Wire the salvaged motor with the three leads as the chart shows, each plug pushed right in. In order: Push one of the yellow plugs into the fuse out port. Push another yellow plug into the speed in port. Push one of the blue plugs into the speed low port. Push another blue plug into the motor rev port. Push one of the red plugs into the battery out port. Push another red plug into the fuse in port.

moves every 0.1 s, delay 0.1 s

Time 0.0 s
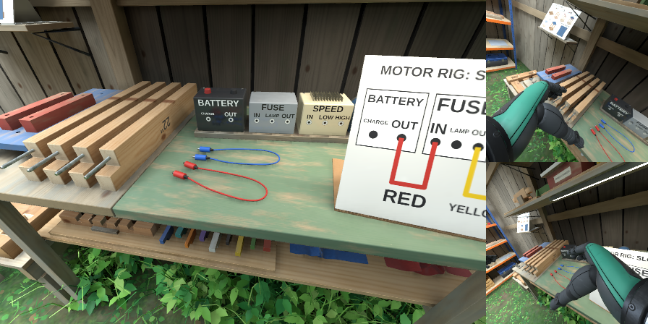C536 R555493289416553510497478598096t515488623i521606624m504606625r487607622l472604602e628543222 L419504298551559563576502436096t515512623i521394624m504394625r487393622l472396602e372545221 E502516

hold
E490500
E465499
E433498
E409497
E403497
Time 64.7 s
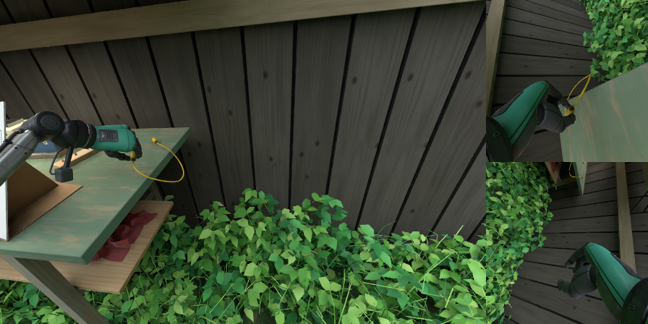C533 R627555309538576552420500560016t515525624i515569625m506543574r490540566l478539560e624544193 L414575385482576562404499472004t516467624i516441626m507456565r490457558l478459552e388559272 E517515

L520500499500503499500 B507502514
L521499499500503500500 B508503515
L522500500500503500500 B508503516
L523500500500503500500 B508503518
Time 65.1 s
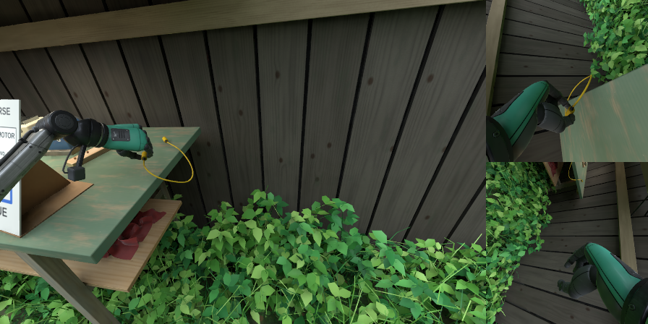C533 R627555309538576552420500560016t515525624i515569625m506543574r490540566l478539560e623544193 L423575385484577562403500476004t515467624i516441626m507456565r490457558l478459552e390560273 E517515

L524499499500504500500 B508503518
L526499498500504500500 B509504519
L526500498500504500500 B509504520
L527500498500504500500 B510504521
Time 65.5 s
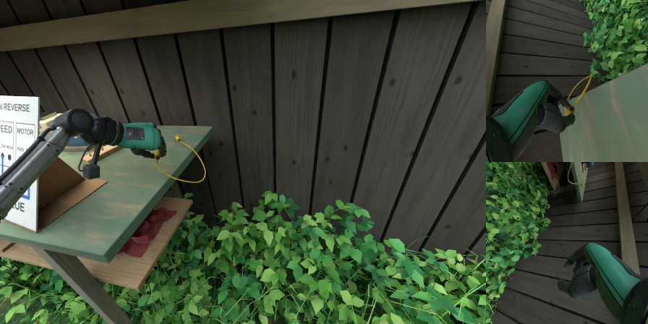C533 R627555309538576552420500560016t515525624i515569625m506543574r490540566l478539560e623544194 L435575384488577563402499482004t515467624i516441626m507456565r490457558l478459552e393562276 E517515

L528500497500504500500 B510503521
L530499496500505500500 B511503521
L530500496500505500500 B510504522
L530499496500504499500 B511504523
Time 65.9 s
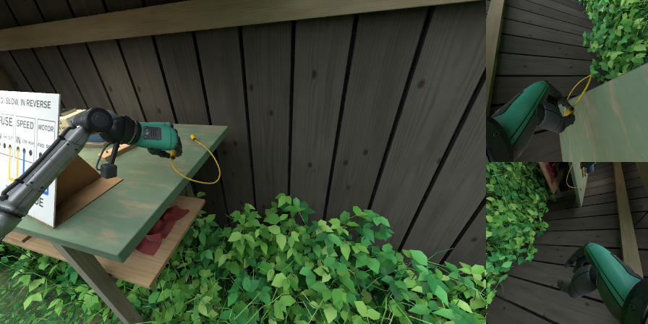C533 R627555309538576552420500560016t515525624i515569625m506543574r490540566l478539560e623544193 L445575383491576564401499488004t515467624i516441626m507456565r490457558l478459552e396564279 E517515

L530501495500504499500 B511504524
L532500494500505500500 B512504524
L533500493500505500500 B511505524
L533500492500505500500 B512505524
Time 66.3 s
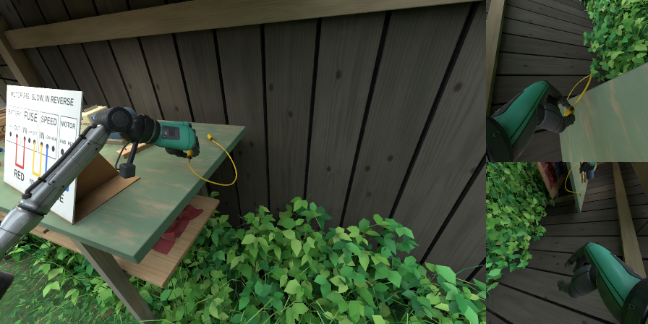C533 R627555309538576552420500560016t515525624i515569625m506543574r490540566l478539560e623544192 L459575381496577564400500494004t515467624i516441626m507456565r490457558l478459552e401566281 E517515

L532499492500505500500 B512505525
L533499492500506500500 B512504526
L534500491500506500500 B512504526
L534500489500505500500 B512504526
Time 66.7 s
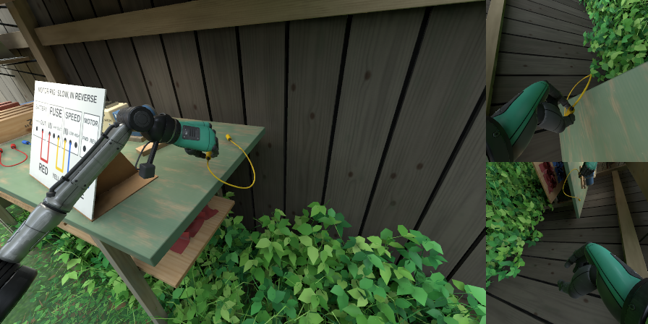C533 R627555309538576552420500560016t515525624i515569625m506543574r490540566l478539560e624544192 L472575377501577564400499502004t515467624i516441626m507456565r490457558l478459552e406568284 E517515

L534499489500505499500 B512505526
L533500489500505499500 B512505527
L533499488500506500500e512500507 B513505526
L533500487500506500500 B513505526
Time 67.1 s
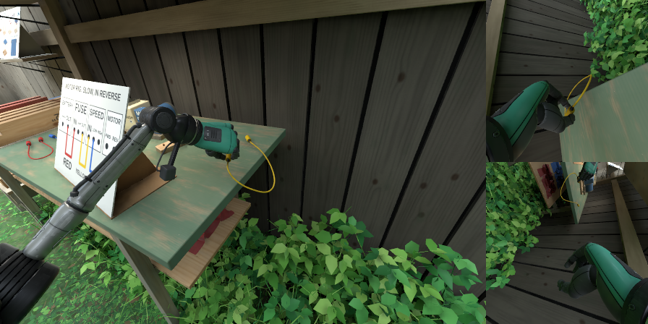C533 R627555309538576552420500560016t515525624i515569625m506543574r490540566l478539560e624544192 L487575373506577564400500509004t515467624i516441626m507456565r490457558l478459552e412569287 E517515

L533500487500505500500 B513505526
L533500486500505500500 B512504527
L532499485500505500500 B512504527
L532499484500505500500 B512505526
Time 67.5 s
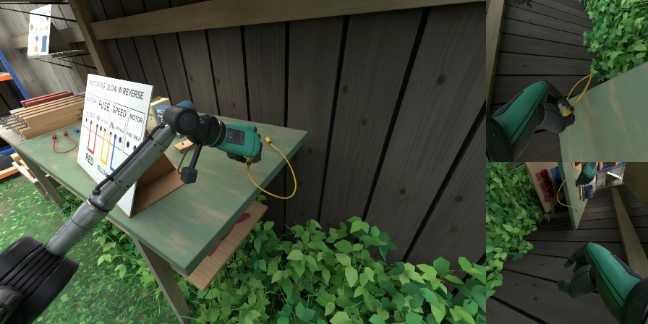C533 R627555309538576552420500560016t515525624i515569625m506543574r490540566l478539560e624544192 L501575367510577564401499517004t515467624i516441626m507456565r490457558l478459552e417570290 E517516

L531500484500505500500 B513505526
L531500485500506499500 B513505526
L530500484500506499500 B512504526
L530499483500505500500 B512504525
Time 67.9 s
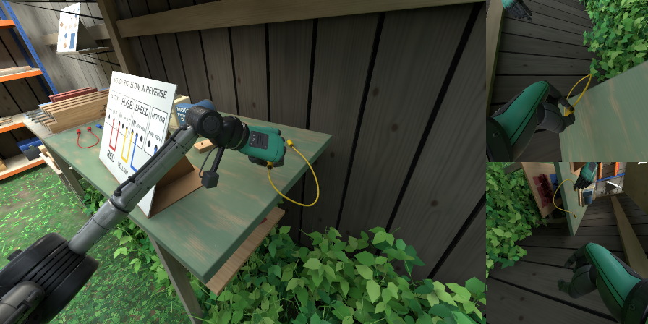C533 R627555309538576552420500560016t515525624i515569625m506543574r490540566l478539560e624544192 L514576360515577563403500524004t515467624i516441626m507456565r490457558l478459552e424571292 E517515

L529498482500505500500 B512504525
L528499483500505500500 B511505524
L526501483500505500500 B511505524
L526499482500505500500 B511504523
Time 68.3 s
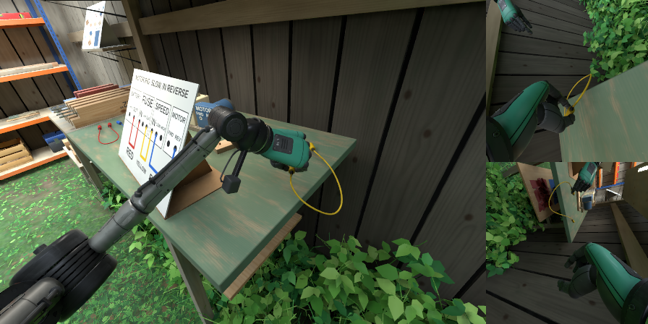C533 R627555309538576552420500560016t515525624i515569625m506543574r490540566l478539560e623544194 L527575352520577561405499532004t515467624i516441626m507456565r490457558l478459552e431572294 E517516

L525499482500504500500 B511504523
L525501482499504500500 B510504522
L523499482500504500500 B511504522
L522499483500504500500 B510504521
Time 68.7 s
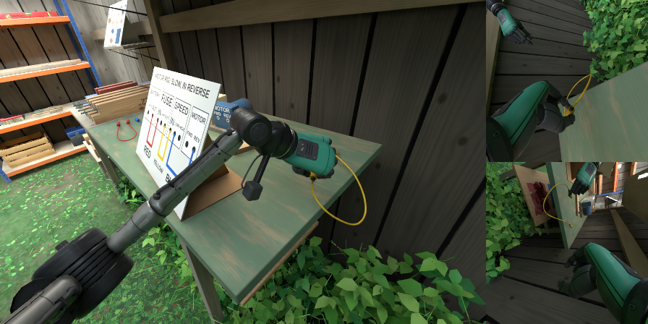C533 R627555309538576552420500560016t515525624i515569625m506543574r490540566l478539560e624544194 L537575345523577560407499537004t515467624i516441626m507456565r490457558l478459552e437572295 E517515

L522499483500504499500 B510504521
L521500484500504499500 B509503520
L519499484500504500500 B509503519
L518500484500504500500 B508503518
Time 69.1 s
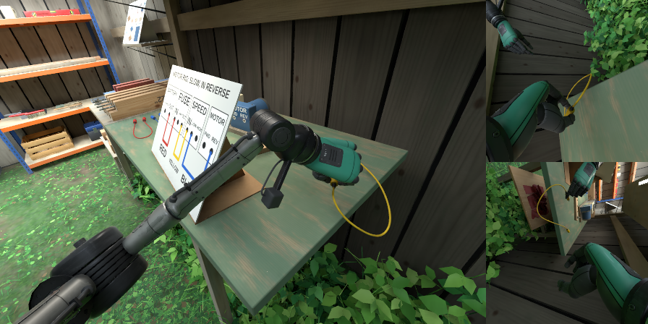C533 R627555309538576552420500560016t515525624i515569625m506543574r490540566l478539560e623544194 L546575338527577558409500542004t515467624i516441626m507456565r490457558l478459552e443573295 E517515

L517499484500504500500 B508503517
L516500485500504500500 B508503516
L516500486500503500500 B508503515
L514500487500503500500 B507502515
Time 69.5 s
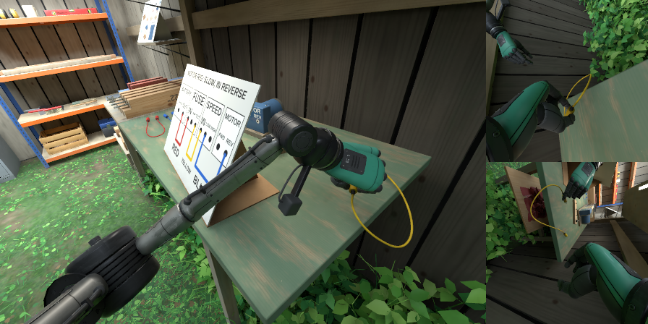C533 R627555309538576552420500560016t515525624i515569625m506543574r490540566l478539560e623544194 L553576332530577557412500547004t515467624i516441626m507456565r490457558l478459552e447573295 E517515

L513499487500503500500 B506502514
L512499487 B506502513
L511499488500502500500 B506502511
L510499490500502500500 B505502511
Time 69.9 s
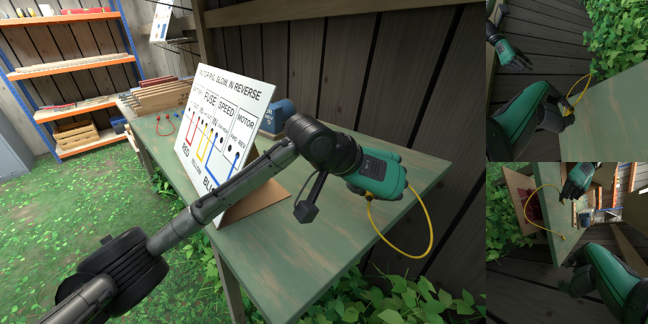C533 R627555309538576552420500560016t515525624i515569625m506543574r490540566l478539560e624544194 L558575327532577556413499550004t515467624i516441626m507456565r490457558l478459552e451573295 E517515

L509499491500502500500 B504502510
L507499491500502499500 B504502509
L507499491500502499500 B504501507
L506500493 B503501506
